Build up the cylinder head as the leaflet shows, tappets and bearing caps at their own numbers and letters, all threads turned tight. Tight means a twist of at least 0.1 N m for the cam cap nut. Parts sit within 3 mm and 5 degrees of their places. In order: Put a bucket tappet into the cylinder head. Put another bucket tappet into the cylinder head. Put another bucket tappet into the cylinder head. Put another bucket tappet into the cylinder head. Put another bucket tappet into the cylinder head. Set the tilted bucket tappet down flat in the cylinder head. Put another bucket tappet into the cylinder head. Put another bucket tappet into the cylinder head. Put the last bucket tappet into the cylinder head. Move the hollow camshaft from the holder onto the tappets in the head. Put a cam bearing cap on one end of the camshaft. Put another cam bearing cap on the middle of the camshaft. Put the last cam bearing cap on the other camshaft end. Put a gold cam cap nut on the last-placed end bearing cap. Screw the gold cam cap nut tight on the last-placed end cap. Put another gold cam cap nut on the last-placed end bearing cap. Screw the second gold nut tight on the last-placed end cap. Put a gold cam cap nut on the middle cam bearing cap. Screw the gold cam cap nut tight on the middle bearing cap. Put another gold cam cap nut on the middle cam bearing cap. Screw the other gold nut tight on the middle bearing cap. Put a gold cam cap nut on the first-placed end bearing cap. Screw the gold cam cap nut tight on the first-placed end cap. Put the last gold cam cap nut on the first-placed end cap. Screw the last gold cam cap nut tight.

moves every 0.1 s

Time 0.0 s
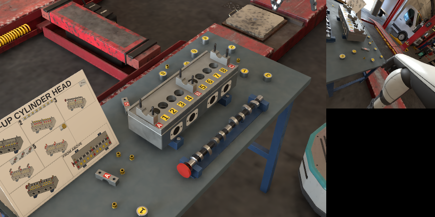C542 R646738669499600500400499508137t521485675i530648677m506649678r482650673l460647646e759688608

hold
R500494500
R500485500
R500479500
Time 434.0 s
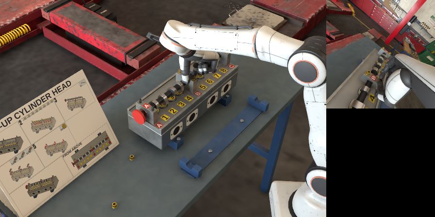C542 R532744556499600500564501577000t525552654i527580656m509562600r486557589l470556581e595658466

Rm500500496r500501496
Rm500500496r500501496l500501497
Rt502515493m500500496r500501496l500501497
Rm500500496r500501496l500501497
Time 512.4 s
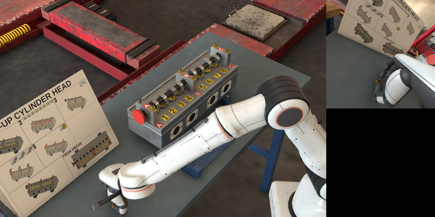C542 R466788455500600499453500588010t525544655i525588657m509562605r486557594l470556584e572667439

R501507501i501494500
R501505501t500502499i501494499
R501502501t500504499i501494499
Rt500504500i500495500
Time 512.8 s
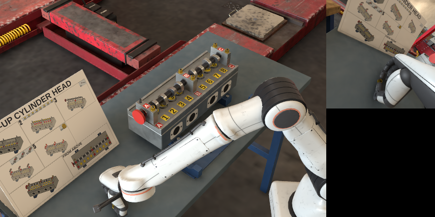C542 R466791455500600500453500588004t525546654i526581657m509562605r486557594l470556584e571668439

R500499500t500504500i500495500
Rt500501499i500499499r500500499
R501500500t500503498i501497497m500500497r500500497l500500497
Rt500505497i501495496m500499495r500500496l501500496
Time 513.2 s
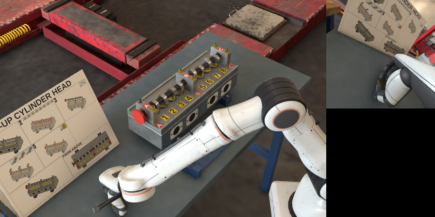C542 R466791455500600500453500588002t525548654i526579656m509562604r486557593l470556583e571668439

Rr500500496l501501496
Rt501506498i501494498m500500495r500500496l501501496
Rm500500495r500500496l501501497
Rm500500496r500501496l500501497
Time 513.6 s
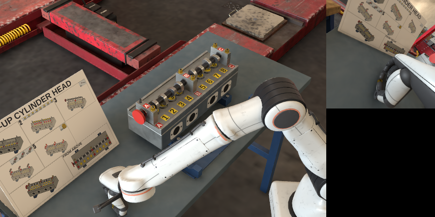C542 R466791455500600500453500588001t525548654i526579657m509562597r486557587l470557578e571668439

R501497501m500500496r500501496l500501497
R499487502500499500500m500500496r500501496l500501497
R497474504500498500500m500500496r500501496l500501497
R493464509500497500500m500501496l500501497
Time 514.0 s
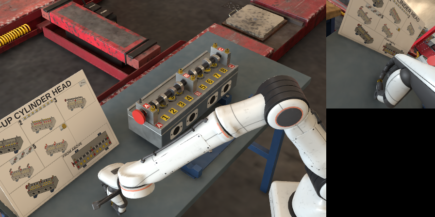C542 R465787456500600500452500588001t525548654i526579657m509562593r486558583l469558575e573666440

R489460516500495500500r499502498l500501498
R483460523500492500500m500502498
R479462529500490500500
R477466534500488500500r500502499
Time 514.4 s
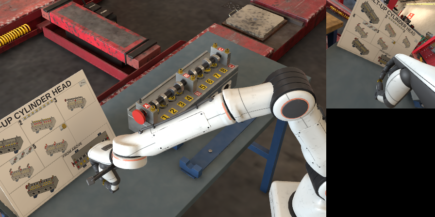C542 R459771463500600500444500583002t525548654i526579657m509564589r486560580l469559572e576664444

R478469538500486500500
R480472542500484501500
R484475543500483501500
R490477544500482501500
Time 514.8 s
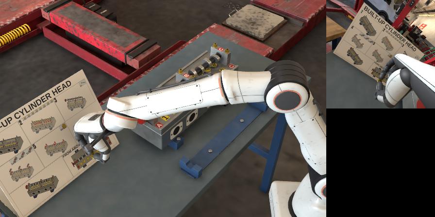C542 R450758480501600500427501569002t525548654i526579657m509564589r486561579l469559572e576664451

R495479544500481502500
R503480542500482502500
R509480540500482501500
R516481537499482501500
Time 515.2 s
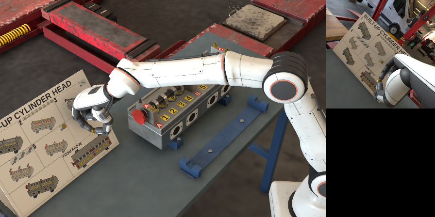C542 R449749498501600500411500546002t525548654i526579657m509564589r486561579l469559572e578664459

R523482537499481501500
R530482535500481501500
R536482532500482501500
R541484529499483500500
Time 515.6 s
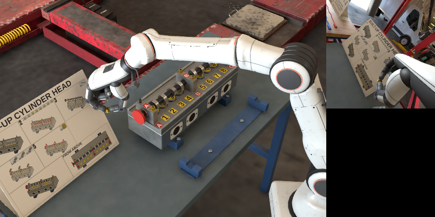C542 R459741514499600501402499519002t525548654i526579657m509564589r486561579l469559572e585662465

R545487527499483499500
R544492522499485499500
R539496516499488499500
R530501511499491499500
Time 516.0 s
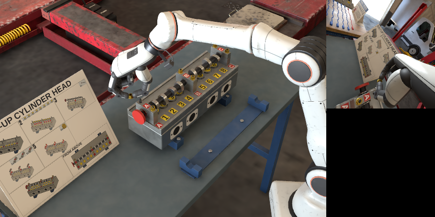C542 R479736525498600500400498494002t525548654i526579657m509564589r486561579l469559572e593659468

R521505507499494498500
R512505502
R505504499500499499500
hold
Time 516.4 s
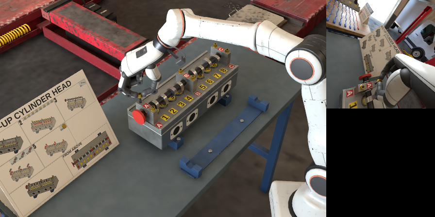C542 R484738527499600500401499489002t525548654i526579657m509564589r486561579l469559572e595659469

R501500499500500499500
hold
hold
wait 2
R501499498
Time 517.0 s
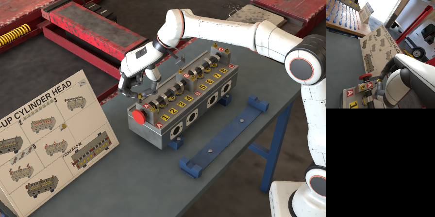C542 R485738527500600500401500489002t525548654i526579657m509564589r486561579l469559572e594659469

hold
R501499498
hold
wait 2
R501500500
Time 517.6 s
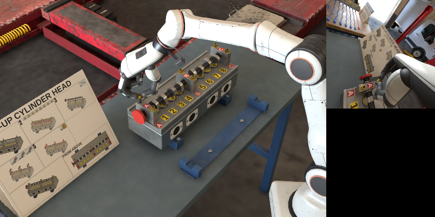C542 R485738526500600500401500489002t525548654i526579657m509564589r486561579l469559572e594659469

R501502500
R501503500
R501502500
R501502500
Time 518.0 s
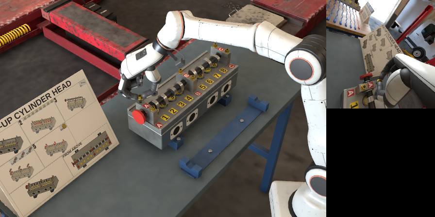C542 R485740526500600500401500489002t525548654i526579657m509564589r486561579l469559572e594659469

R501502499
R501503499
R501504499
R501505500
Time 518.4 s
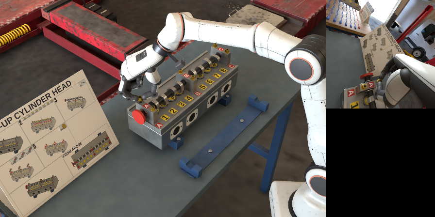C542 R485741526500600500401500489002t525548654i526579657m509564589r486561579l469559572e594659469

R501505499
R501503499
hold
hold
Rt501502499i501498499m500500502r500499501l500500501
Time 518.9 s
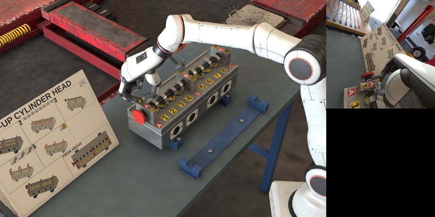C542 R485743527499600500401499489002t525548654i526579657m509564589r486561579l469559572e594659469

Rt500496500i500504500m500500503r500499503l500499502
Rt498495500i501505500m500499504r500499503l501499503
Rt495497500i505503500m500499503r500500503l501499503
Rt491501500i509499500m500500503r500500503
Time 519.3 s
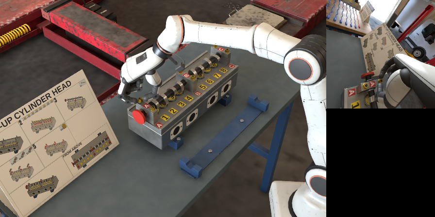C542 R485743526500600500401500489008t521544654i530583657m509563593r486560584l469558576e594659469

Rt489505500i510496500m500500503l500500502
Rt492505500i506495500r500499502
Rt499506499i501494499m500500502l501500502
Rt504508499i496492498r500500501
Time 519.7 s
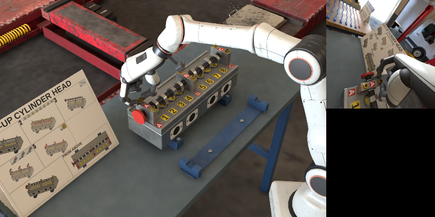C542 R485743526500600500401500489000t513550654i537576656m509563597r486559586l469558578e594659469

Rt506509498i494491497r500500501
Rt506506499i496494498m500500501
Rt507505498i497495497r500500501
Ri497496497
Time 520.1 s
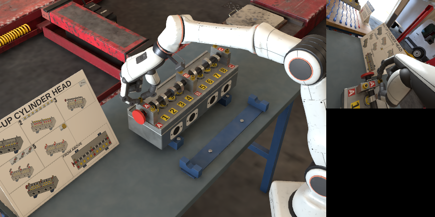C542 R485743526499600500401499489000t515551655i535575657m509563598r486559587l470558578e594659469

Rt508505497i496496496l500500501
Rt508505497i495496497
Rt508506497i495495497m500500501
Rt508506497i496494497
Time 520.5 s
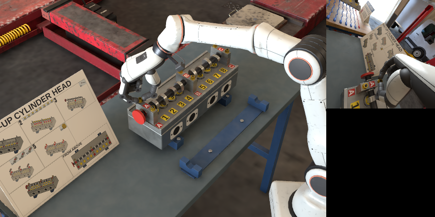C542 R484743526499600500401499489001t521549655i528578658m509563598r486559587l469558579e594659469

Rt508507497
hold
Rt502499499i499502499
Rt501496499i499505499
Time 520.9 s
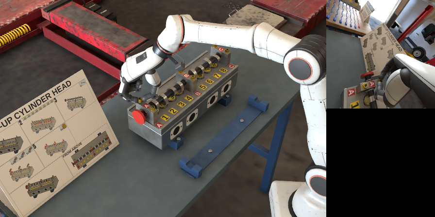C542 R485743527499600499401499489003t525547655i526579657m509563599r486559587l469558579e594659469

Rt501495499r500500501
Rt497497500i503503500
Rt491500500i507500500
Rt488504500i511497500
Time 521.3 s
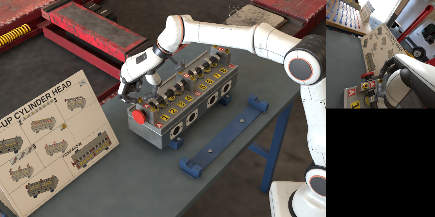C542 R485743526500600500401500489008t519544654i531583657m509563599r486559588l469558579e594659469

Rt489505500i509495500
Rt496506500i504494500
Rt502507499i498493498
Rt506509498i495492497
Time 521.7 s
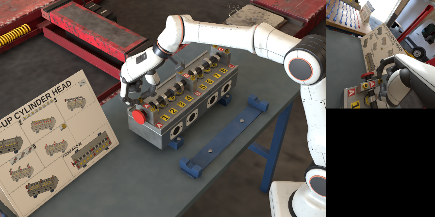C542 R485743526500600500401500489000t513551654i536575656m509563599r486559588l469558579e594659469

Rt507506499i495494498
hold
Rt507506498
Ri496494496
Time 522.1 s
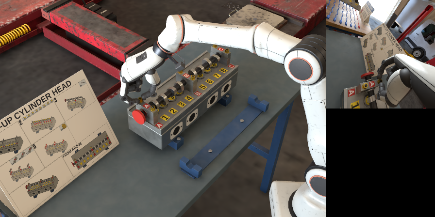C542 R485743526499600500401499489000t517550656i534576658m509563599r486559588l469558579e594659469

Rt507506496
Rt507506496i495494496
Rt508506496i496494496
Ri496495496
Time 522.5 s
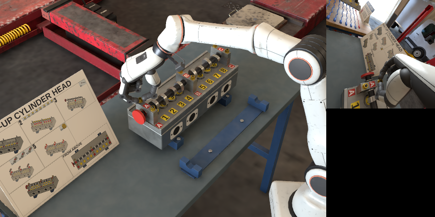C542 R484743526499600499401499489001t522548655i528578657m509563599r486559588l469558579e594659469

Rt507507497
Rt503500500i498501500
Rt502497499i500503500
Rt501495499i499505500
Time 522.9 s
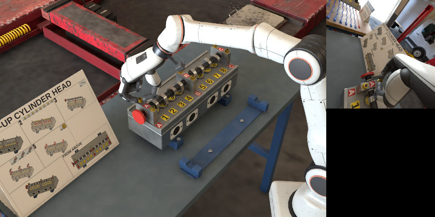C542 R485743526500600500401500489004t526546655i526580657m509563599r486559588l469558579e594659469

Rt499496500i501504500
Rt493499500i505501500
Rt489503500i510498500
Rt488505500i511495500
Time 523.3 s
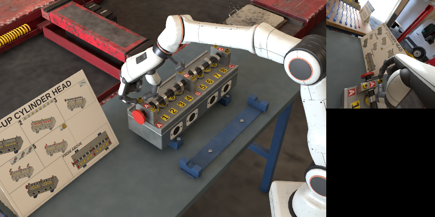C542 R485743526500600500401500489006t517545654i534582657m509563599r486559588l469558579e594659469

Rt493506500i506495500
Rt500507499i500494498
Rt505508498i496492497
Rt506508498i495492497
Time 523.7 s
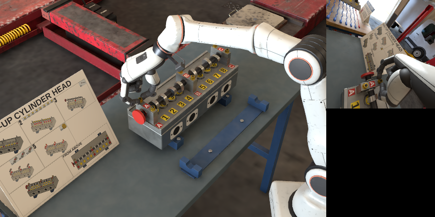C542 R485743526500600500401499489000t514552654i536575656m509563599r486559588l469558579e594659469

Rt506505498
Rt507505498i496495497
Rt507505497i496495497
Rt508506497i496495497
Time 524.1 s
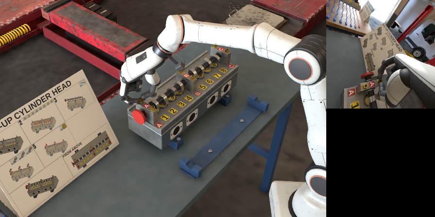C542 R484743526499600500401499489000t517550655i534576657m509563599r486559588l469558579e594659469

Rt508506497i496495497
Rt508506496i496495496
Rt508506496i496494496
Rt507507496
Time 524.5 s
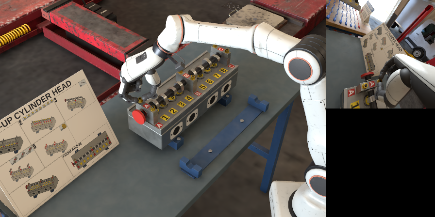C542 R484743527499600500401499489002t523548655i527579657m509563599r486559588l469558579e594659469

Rt506508497
Rt502499500i499502500
Rt501496500i499505500
Rt500495500
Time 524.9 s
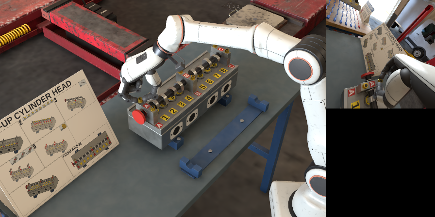C542 R485743526500600499401499489006t526546655i526582657m509563599r486559588l469558579e594659469

Rt495497500i503502500
Rt490501500i508499500
Rt488504499i511496499
Rt491506499i508495499
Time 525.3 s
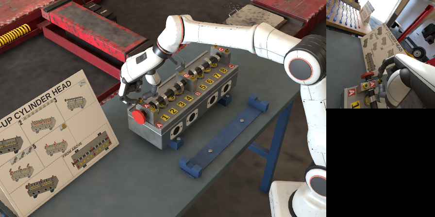C542 R485743526500600500401500489004t514547654i536581657m509563599r486559588l469558579e594659469

Rt498506499i503494499
Rt503508499i497493498
Rt506508498i495491497
Rt506506499i496494498
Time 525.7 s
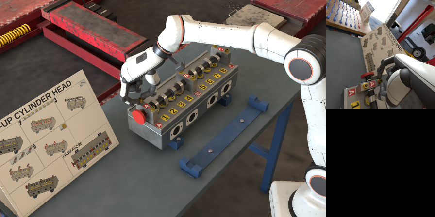C542 R485743526499600500401499489000t514551655i536575657m509563599r486559588l469558579e594659469

Rt506506498
Rt507506498i496495497
Rt507505497i495495496
Rt508505497
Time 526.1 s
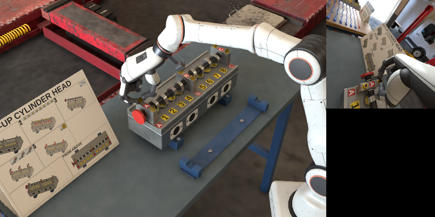C542 R485743526499600500401499489000t518549655i532578658m509563599r486559588l469558579e594659469

Rt508506496i496494496
Rt507507496i496494496
R501500499t507507496
hold
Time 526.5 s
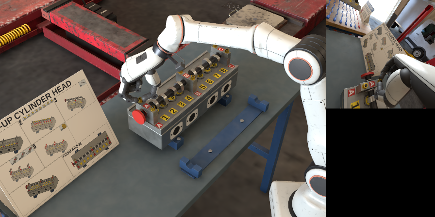C542 R484743527499600500401499489002t524548655i527579657m509563599r486559588l469558579e594659469

Rt502499500i499500500
Rt501497500i499504500
Rt501495500i499505500
Rt498497500i502504500
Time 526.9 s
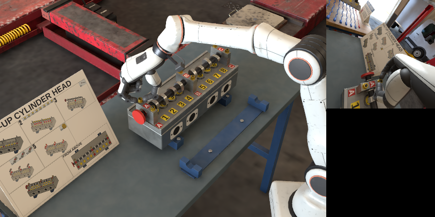C542 R484743526500600500401500489006t526545655i526582657m509563599r486559588l469558579e594659469

Rt493499500i507500500
Rt488503500i510497500
Rt489505499i510495499
Rt494506499i505495499
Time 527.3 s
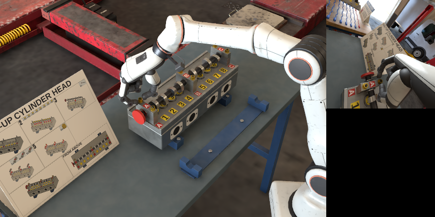C542 R484743526500600500401500489003t513548654i538579657m509563599r486559588l469558579e594659469

Rt501507499i499493498
Rt505509499i495492498
Rt506508498i495492497
Rt506506499i496495498
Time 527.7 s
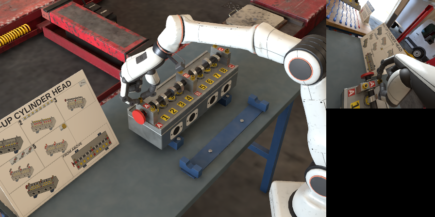C542 R485743526499600500401499489000t514552655i536575657m509563599r486559588l469558579e594659469

Rt507505498
Rt508505497i496495496
Rt508505497i496495496
Rt508506496i495495496
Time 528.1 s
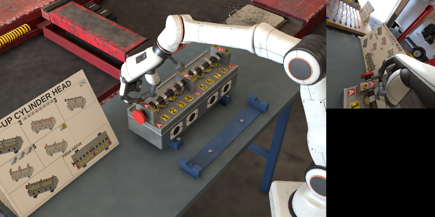C542 R484743527500600500401499489000t518550655i533577657m509563599r486559588l469558579e594659469

Rt507506496i495495496
Rt507507497
Rt507507497i498494497
hold
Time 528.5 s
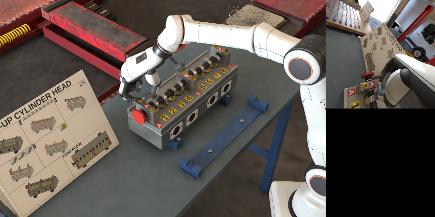C542 R484743527499600500401499489002t524548655i526578657m509563599r486559588l469558579e594659469

Rt503498500i499502500
Rt502495500i500505500
Rt499495500
Rt494498500i504502500
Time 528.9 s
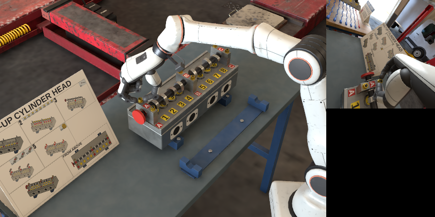C542 R484743526500600500401500489008t526544655i526583657m509563599r486559588l469558579e594659469

Rt489502500i509499500
Rt488505500i511496500
Rt492506499i507495499
Rt499506499i502494499
